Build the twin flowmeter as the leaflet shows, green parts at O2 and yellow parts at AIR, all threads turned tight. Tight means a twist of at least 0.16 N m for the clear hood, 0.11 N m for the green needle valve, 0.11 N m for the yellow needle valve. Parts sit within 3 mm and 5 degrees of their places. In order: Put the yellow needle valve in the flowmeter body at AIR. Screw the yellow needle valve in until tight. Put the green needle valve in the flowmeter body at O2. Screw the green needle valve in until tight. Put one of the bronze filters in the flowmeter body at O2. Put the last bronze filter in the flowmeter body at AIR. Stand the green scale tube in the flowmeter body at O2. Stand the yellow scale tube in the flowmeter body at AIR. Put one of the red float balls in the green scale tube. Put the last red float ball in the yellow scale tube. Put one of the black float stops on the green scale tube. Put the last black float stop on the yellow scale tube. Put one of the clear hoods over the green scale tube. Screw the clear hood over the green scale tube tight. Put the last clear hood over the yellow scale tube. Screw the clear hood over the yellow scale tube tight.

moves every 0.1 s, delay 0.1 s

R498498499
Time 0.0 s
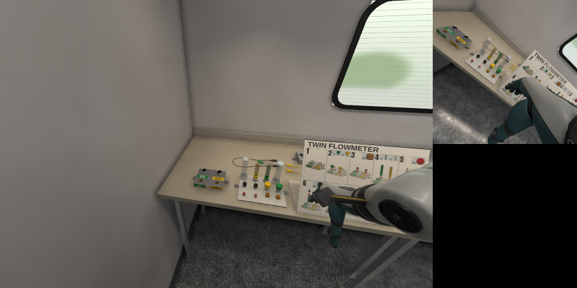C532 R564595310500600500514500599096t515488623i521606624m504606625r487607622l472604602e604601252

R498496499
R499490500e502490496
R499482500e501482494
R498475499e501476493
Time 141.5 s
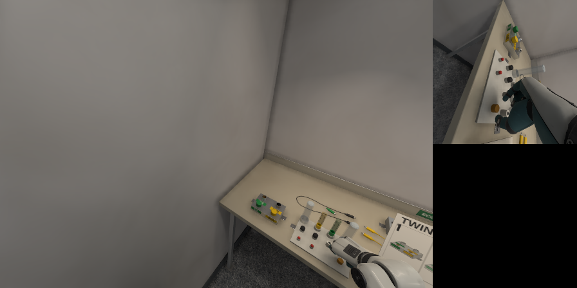C529 R616670328540589522453500588020t515523624i515571625m507544574r490540566l479539559e588627221

R500507501
R500503500
hold
hold
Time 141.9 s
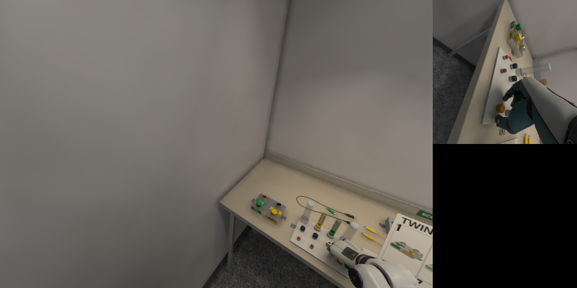C529 R616674329540589522453500588020t515523624i515571625m507544574r490540566l479539559e587627222

hold
Rt500504500i500496500
hold
Rt500504500i500496500
Rt500504500i500496500
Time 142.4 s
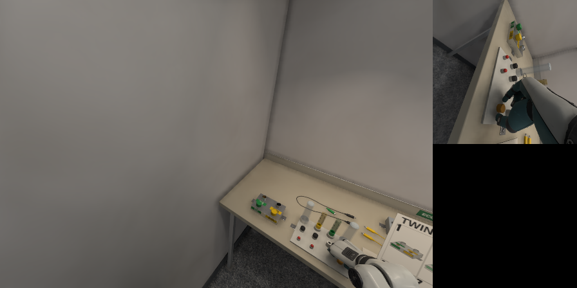C529 R616674329540589522453500588014t515526624i515568625m507544574r490540566l479539559e587628222

Rt500504500i500496500
Rt500504500i500496500
Rt500504500i500496500
Rt500504500i500496500
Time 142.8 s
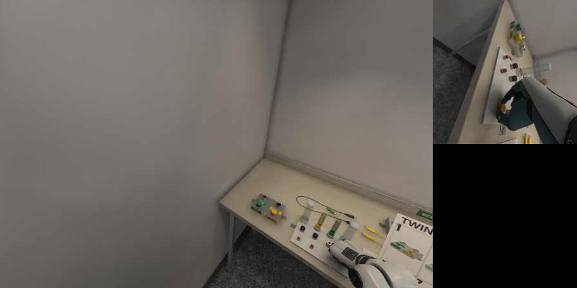C529 R616674329540589522453500588008t515531624i515563626m507544574r490540566l479539559e587628222

Rt500500499i500499500
Rt501506498i501494498m500500499l500500499
Rt501512496i502487496m500500497r500500497l501500497
Rt501517495i502484494
Rm500500497r500500497l501501497
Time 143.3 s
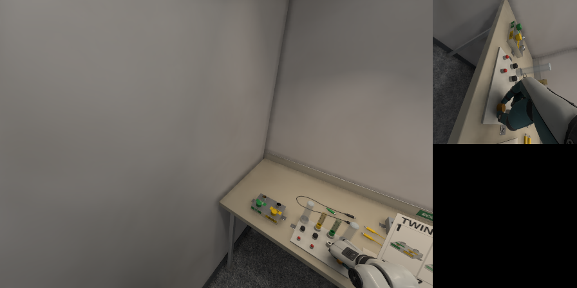C529 R616674329540589522453500588006t515532624i516561625m507544572r490540564l479539558e587627222

Rm500500497r500500497l501501497
Rt502516495m500500497
Rm500500497r500500497l500500498
Rm500500497r500500497l500500498
hold
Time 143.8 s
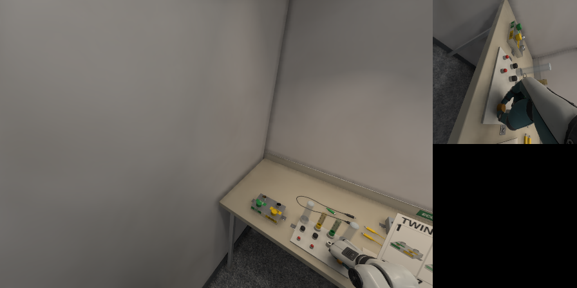C529 R616674329540589522453500588006t515532624i516561625m507544567r490540559l479540553e587627222

R499496500m500500497r500501498l500501498
R498491500
R493485505m500500497r500501498
R484480512499499500500
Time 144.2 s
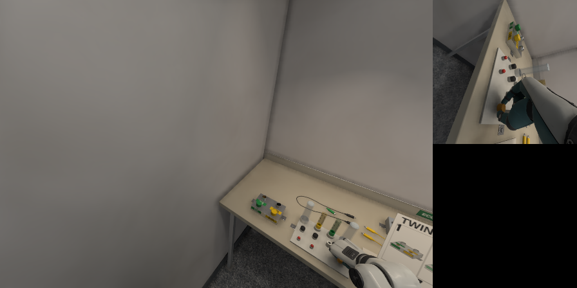C529 R615671329540589522453500588006t515532624i515561625m507544564r490541557l479541552e588627222

R473479521m500501499r499501499l500501499
R465482530500499500500
R462485537500499500500
R463488540500498500500
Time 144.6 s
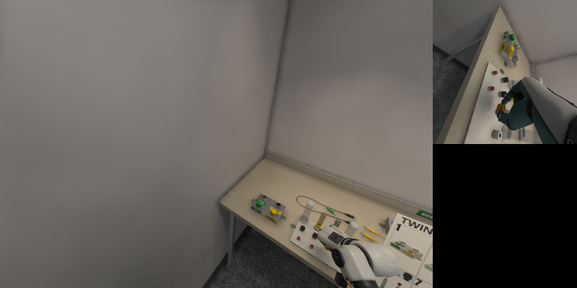C529 R603664341540589522452500588006t515532624i515561625m507545563r490542556l478542551e575634236

R465490542
R467492543500498499500
R468492546
R471493547500498500500
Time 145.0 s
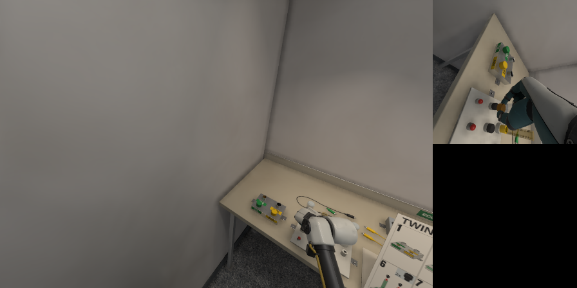C529 R589661359540589523449500586006t515532624i515561625m507545563r490542556l478542551e558634256

R474495548
R476496549500498500500
R480498546
R485500541
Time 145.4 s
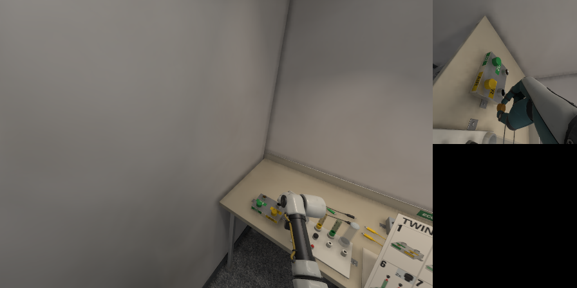C529 R580660380539589523447501585006t515532624i515561625m507545563r490542556l478542551e550624276

R490503530
R494504518
R498504507501499500500
hold
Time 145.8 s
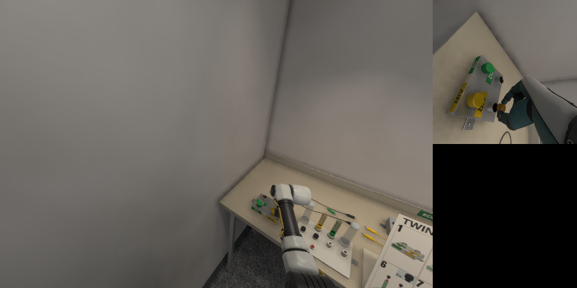C529 R577662389539589524447501585006t515532624i515561625m507545563r490542556l478542551e548617284

R500498500
hold
hold
R499499499
R499501498
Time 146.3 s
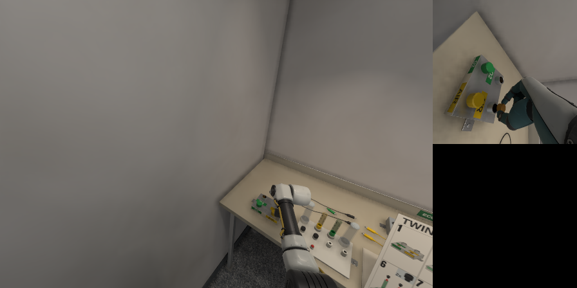C529 R577662390539589524446500584006t515532624i515561625m507545563r490542556l478542551e549617284

R499502498
R499503498
R499503499
R499503499
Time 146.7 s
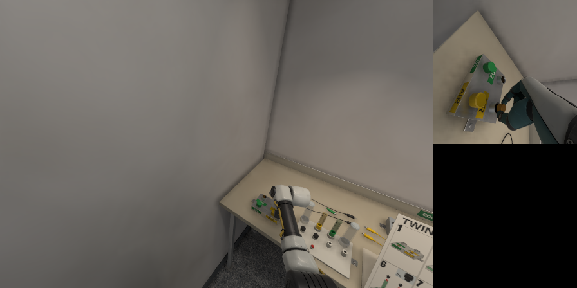C529 R577664389539589524446500584006t515532624i515561625m507545563r490542556l478542551e549617284

R499502499
R499502499
R499502499
hold
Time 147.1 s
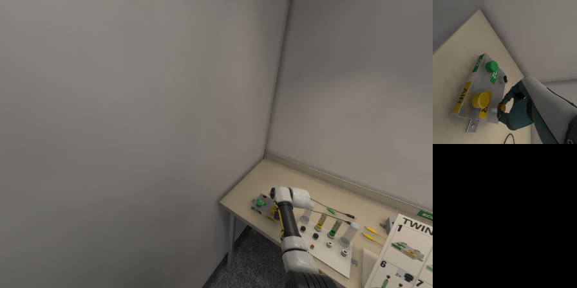C529 R577666390539589524446500584006t515532624i515561625m507545563r490542556l478542551e549617284

hold
Rt502512497i502489497r500501500
Rt501504499i501496499
Rt500499500i500501500r500499500
Rt500497500i500503500r500499500
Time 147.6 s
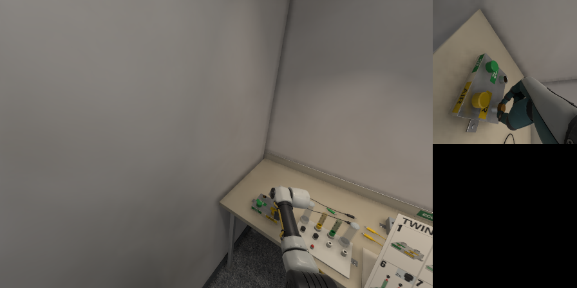C529 R577666390539589524446500584007t515531624i516562625m507545563r490542556l478542551e549617284

Rt500495500i499505500
Rt501491500i500509500m500498503r500500503l500499504
Rt501491500m499499506r500499504l500499503
Rt501495500i500504500r500499507l501498505
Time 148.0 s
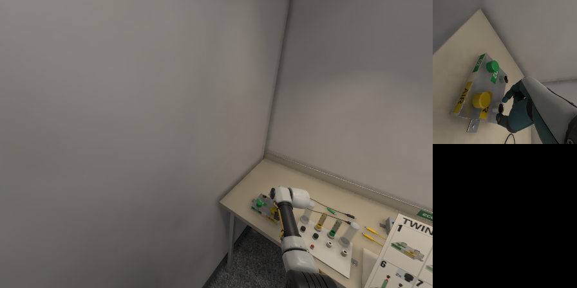C529 R577666389539589524446500584019t515523624i515571625m507544566r490541559l478541553e549617284

Rt500499500m500500506l500500503
Rm500500505r500500504l500500503
R499497499m500500502r500500502l500500502
R499493499m500500502r500500502
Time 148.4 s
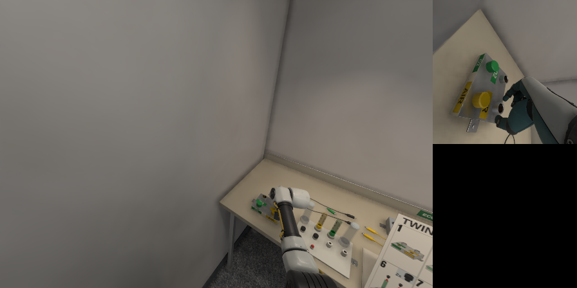C529 R577666390539589524446500584021t515522624i515572625m506544572r490540564l478540557e549617284

R499488498500501500500m500500502l500500501
R499481491500503500500l500500501
R500475481500505499500
R504473469500508499500
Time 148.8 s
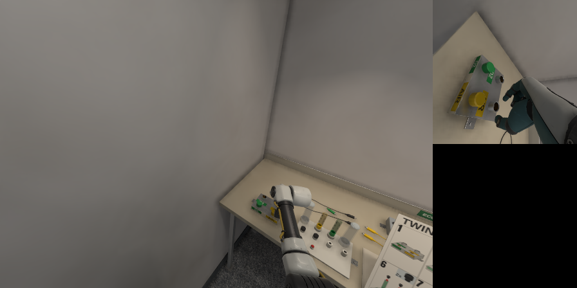C529 R577659386540589523450500586021t515522624i515572625m506544574r490540566l478540558e547621280

R509474461501510499500
R516477457500512499500l501499501
R522480457500513499500
R528482461500514499500
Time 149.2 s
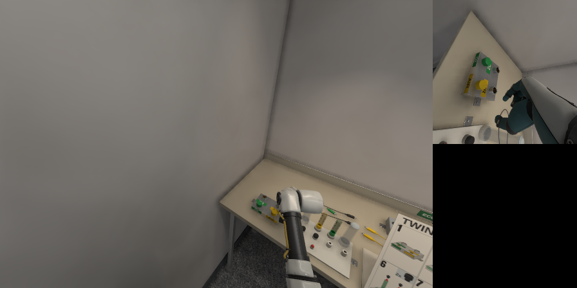C529 R584650369544588517464500593021t515522624i515572625m506544574r490540566l479539559e548629269

R534484465500514499500
R540486471500514499500
R544488477500513498500
R547490484500513498500
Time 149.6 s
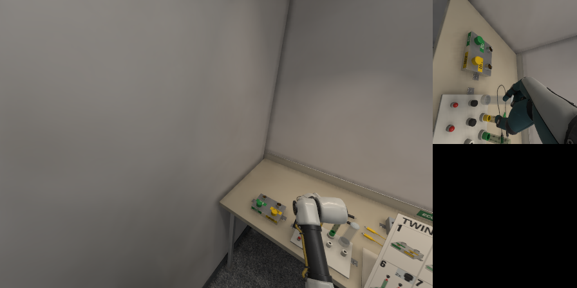C529 R600644356548587508484500599021t515522624i515572625m506544574r490540566l479539559e559632261

R547492491500512499500
R542495497500509499500
R535498501500507499500
R523501502
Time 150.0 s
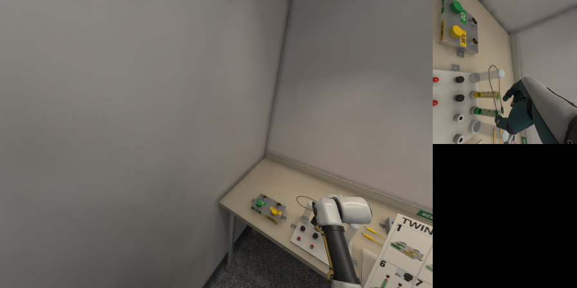C529 R618643354549587501498500600021t515522624i515572625m506544574r490540566l479539559e570628261

R512502501500502499500
R504501500
hold
hold
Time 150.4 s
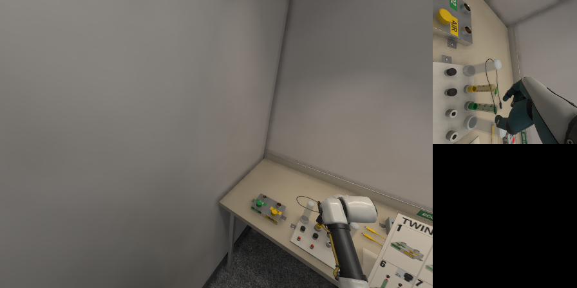C529 R622644354550587500500500600021t515522624i515572625m506544574r490540566l479539559e572627261

hold
hold
hold
R498498499
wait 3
R500503499
R501509499500501500500
R501513498
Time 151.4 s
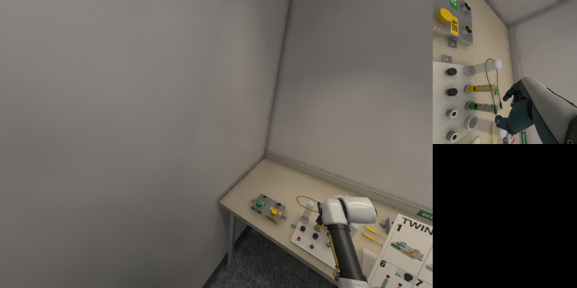C529 R622646354550587500500500600021t515522624i515572625m506544574r490540566l479539559e572627261

R501514499
R501511499
R501508499
R500503499
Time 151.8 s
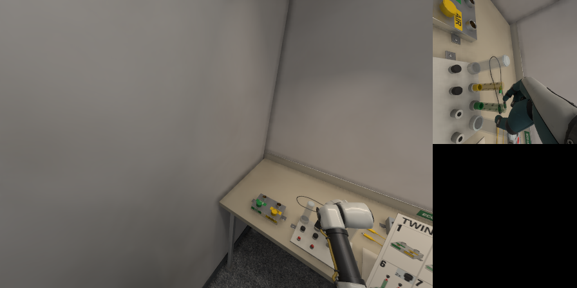C529 R623652354550587500500500600021t515522624i515572625m506544574r490540566l479539559e571628259

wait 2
Rt500504500i500496500
hold
Rt500504500i500496500
Rt500503500i500496500
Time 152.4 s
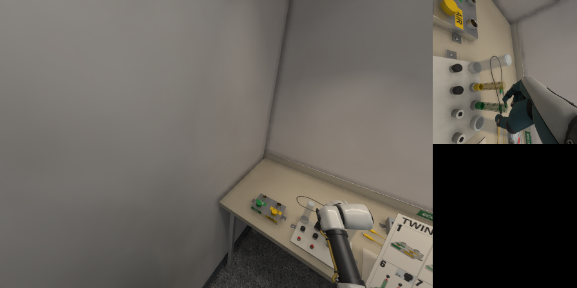C529 R623652354550587500500500600015t515526624i515568625m506544574r490540566l479539559e571628259

Rt500503500i500496500
Rt500503500i500496500
Rt500503500i500496500
Rt500504500i500496500
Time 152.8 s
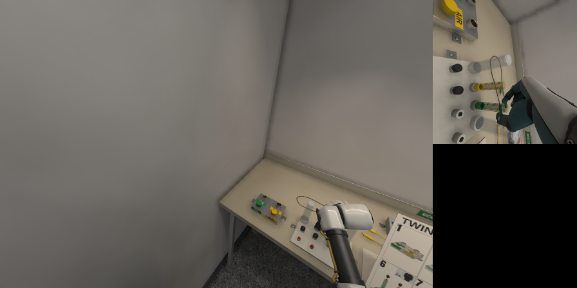C529 R623652354550587500500500600010t515529624i515564625m506544574r490540566l479539559e572628259

Ri500496500
Rt500499500i500499500
Rt500505498i501494498m500500499l500500499
Rt501512497i502488496m500500497r500500497l500500498
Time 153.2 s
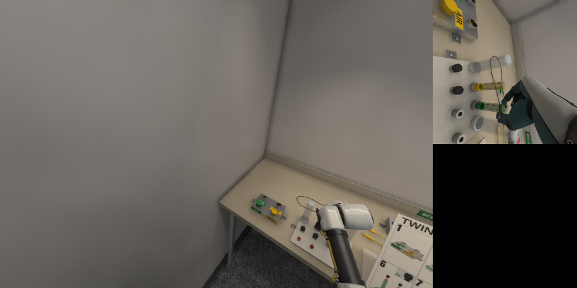C529 R623652354550587500500500600008t515530624i516561625m506544574r490540566l479539559e572628259

Rt501517495i502484495l501500497
Rm500500497r500500497
Rt501516495i503484494m500500497r500500497l501501497
Rm500500497
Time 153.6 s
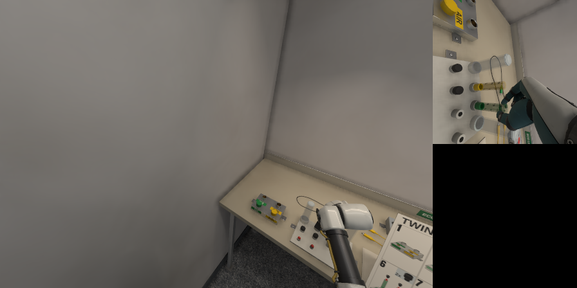C529 R623652354550587500500500600006t515531624i516560625m507544570r490540562l479539556e571628259

Rm500500497r500500497l500500498
Rt501517495m500500497r500500497l500500498
R499497499
R499492499i502485495m500500497r500501497l500501498
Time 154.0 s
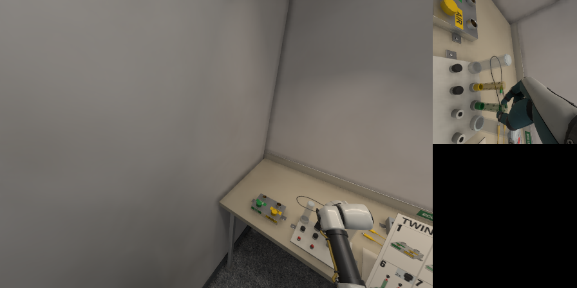C529 R623652354550587500500500600006t515531624i516560625m507544567r490540559l479540553e572628259

R498485499
R498473499500498500500m500500497
R496461499500496500500m500501498r500501499l500501499
R492451499500494500500
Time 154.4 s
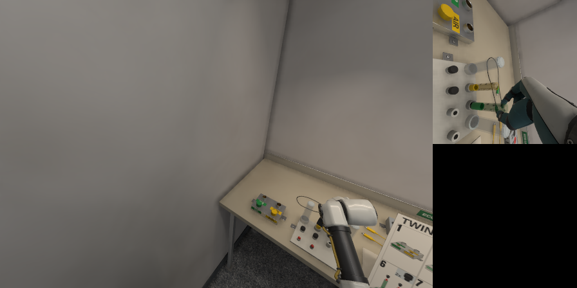C529 R623642354550587501498500600006t515532624i516561625m507544563r490541557l478541552e574626261

R485447499500493500500
R477447500500491500500t502515495i503484494r499501499
R469452501500490501500
R459460505500490501500
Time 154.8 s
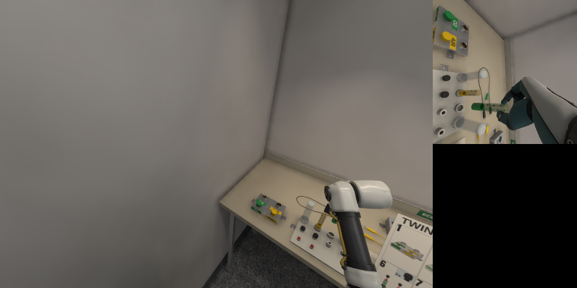C529 R614621355549587508485500599006t515532624i516561625m507545563r490542556l478541551e574623267

R453469509500489500500
R449480515500489500500
R449490520500489500500
R451501524500488500500
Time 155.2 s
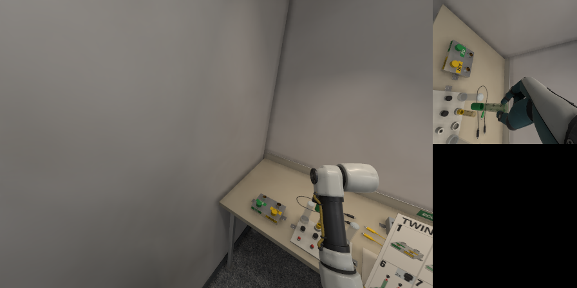C529 R594613361547587515469500595006t516532624i517560625m507545563r490542556l478541551e559621277

R453507528500488500500
R458514532500488500500
R461518535500488500500
R466523536500489500500
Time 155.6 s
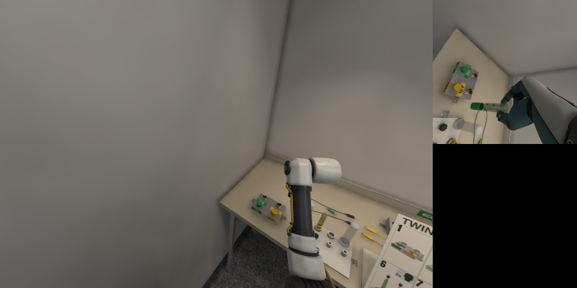C529 R576619375544587523453500588006t516532624i517560625m507545563r490542556l478541551e545618283

R470525538501490500500
R474528539501490501500
R478529540501491501500
R484528536501492500500
